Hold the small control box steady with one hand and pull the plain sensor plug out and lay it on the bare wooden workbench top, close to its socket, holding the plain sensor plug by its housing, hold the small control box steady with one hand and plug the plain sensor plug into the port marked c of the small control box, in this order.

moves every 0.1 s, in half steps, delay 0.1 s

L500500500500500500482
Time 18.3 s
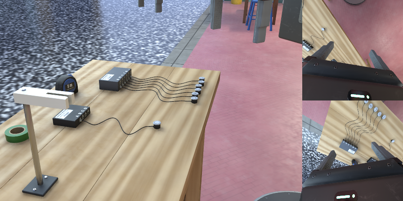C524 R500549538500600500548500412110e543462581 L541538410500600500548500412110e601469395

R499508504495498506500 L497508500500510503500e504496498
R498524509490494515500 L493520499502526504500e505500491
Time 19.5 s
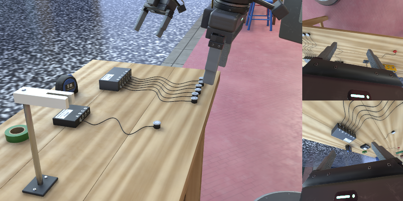C524 R497571545454580461565500424110e555514626 L532559411486599509458502409092e601478385

R487544497485494524500e534706481 L486532507500542513500e503514484
R476562482479496534500e571694478 L481548507499562520500e500526479
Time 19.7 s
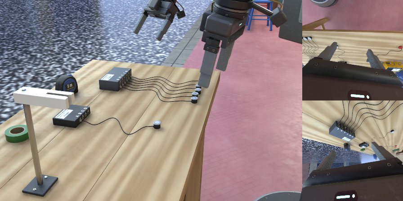C524 R496574545450574455568501426110e556537626 L531561411484598510448501414092e601478384

R467564462484504531500e551642470 L479556509497576526500
R456548440496514517500e486574452 L478554513494580529500
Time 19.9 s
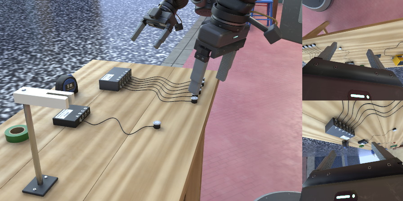C524 R494579543444566450569503427110e562557624 L530565412481597513434497425092e601481382

R452532423503518505500e428524434 L480550515493576530500
R453524422507520495500e404508422 L481544513493570530500
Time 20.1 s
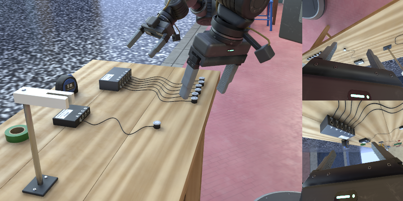C524 R490584537438561451565506425110e562566619 L528570414476595517416488447092e601484380

R458520423509520492500e398506401 L486538514490568534500
R458514420509520492500e396494387 L486534517489568538500
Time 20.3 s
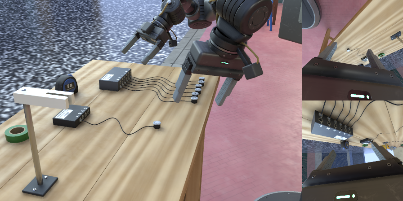C524 R484588527435564458559507419110e552568611 L525576416469592523406475476092e601487378

R457516414509522492500e398476383 L489534519487570541500e509540468
R454516412509524492500e400448382 L489534517481570544500e511552462
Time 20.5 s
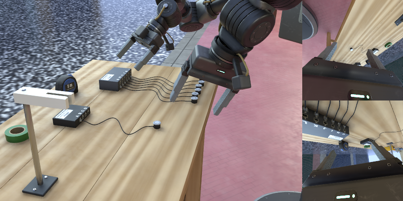C524 R481589520434566463555508417110e541568600 L524579417465590526407465494092e602489376

R452516410509526492500e408424386 L488532514479566547500e514552462
R454516412508528491500e419412379 L491528514476564550500e514550465
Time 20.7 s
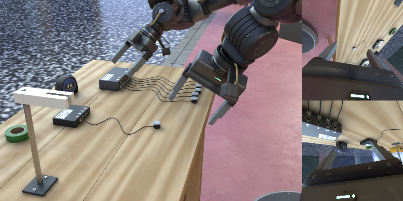C524 R474592509433570473546509412110e531563588 L523584419457584532419448526092e603494372

R454516415503534490500e432414370 L495524512472562552500e518554463
R456518413499540489500e448422357 L498526509465558554500e520558464
